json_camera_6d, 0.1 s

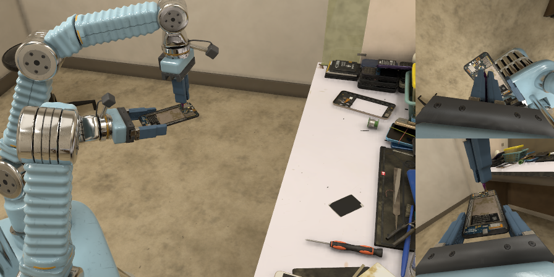R -134 -45 1168, 90 -12 41, 41 55 -73, 75. L -66 -108 1147, 6 79 62, -36 59 -72, 7. Camera 695, -6 -78 -62
{"right": {"position": [-0.134, -0.045, 1.168], "rotation": [0.132, -0.829, -0.543, 0.405, 0.545, -0.734], "gripper": 0.075}, "left": {"position": [-0.066, -0.108, 1.147], "rotation": [0.932, 0.175, -0.318, -0.358, 0.594, -0.721], "gripper": 0.007}}

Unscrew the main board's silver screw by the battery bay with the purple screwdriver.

{"right": {"position": [-0.134, -0.046, 1.167], "rotation": [0.125, -0.828, -0.547, 0.404, 0.545, -0.734], "gripper": 0.065}, "left": {"position": [-0.066, -0.110, 1.146], "rotation": [0.925, 0.186, -0.331, -0.375, 0.591, -0.715], "gripper": 0.000}}
